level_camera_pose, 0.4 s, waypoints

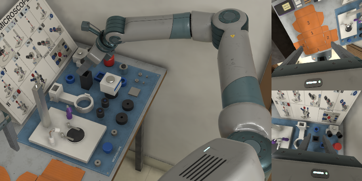R -181 1058 1001, -48 85 22, 41 -1 91, 52. L -343 877 495, 0 100 0, 55 0 84, 128. Base. Camera 1969, 0 77 64, 100 0 0
R455765500452585522541499591052 L414719374500600500555500584128 B500500500

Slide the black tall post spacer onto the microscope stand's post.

R455777500452585521539499592052
